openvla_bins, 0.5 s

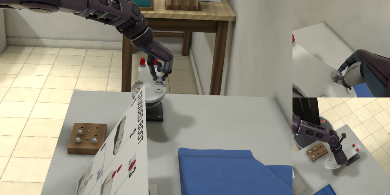R 37 -58 1362, -4 91 42, 100 4 2, 3, tips 12 28 105, 13 51 105, 6 37 60, -8 33 54, -18 33 48. Base. Camera 1499, 4 -90 -43

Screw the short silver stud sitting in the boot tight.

128 128 128 128 128 128 27 120 120 130 133 136 130 128 128 128 128 128 128 128 128 128 128 128 128
